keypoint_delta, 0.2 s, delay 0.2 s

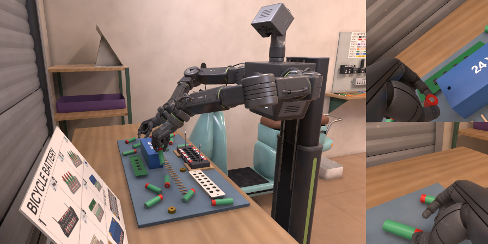R -202 406 1248, -35 77 -54, -84 0 54, 13, tips 12 21 105, 13 58 106, 5 37 63, -8 34 56, -17 33 50. L -89 364 959, -5 99 11, 95 1 31, 5, tips 12 -27 104, 14 -52 105, 5 -37 54, -8 -33 49, -18 -34 44. Base. Camera 461, 0 26 97, 100 1 0

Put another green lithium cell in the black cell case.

R500500500501501501501501501t500500500i500500500m500500500r500500499l500500500 L586483542464455608473455611t502484494i502516494m500499498r500499499l500500500 B500500500
